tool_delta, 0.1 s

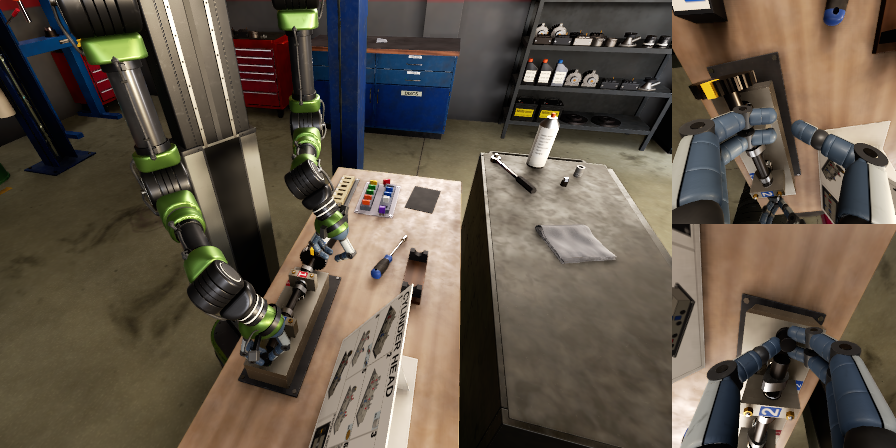R -170 697 421, -5 100 -2, -100 -6 -6, 5, tips 0 -11 144, 12 12 146, -12 10 146. L -25 646 671, 0 100 0, 85 0 -53, 14, tips 0 16 130, 12 -16 131, -12 -14 130. Base. Camera 1599, -2 62 79, 100 2 0

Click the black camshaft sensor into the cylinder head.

R501499508500500500495t500523488i500477489m500480490 L500500500500500500499t500500500i500500500m500500500 B500500500
